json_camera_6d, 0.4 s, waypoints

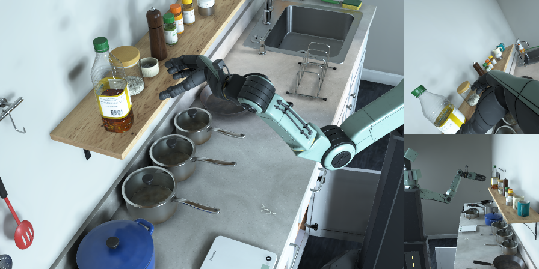R -86 -142 1288, -93 21 31, 8 -68 73, 104, tips 19 -6 149, 27 117 150, 5 117 150, -16 117 145. Camera 1429, -6 -74 -67
{"arm": {"position": [-0.086, -0.142, 1.288], "rotation": [-0.364, -0.699, -0.616, 0.082, -0.683, 0.726], "gripper": 0.104, "thumb": [0.019, -0.006, 0.149], "index": [0.027, 0.117, 0.150], "middle": [0.005, 0.117, 0.150], "ring": [-0.016, 0.117, 0.145]}}

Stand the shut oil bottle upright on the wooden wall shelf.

{"done": true}
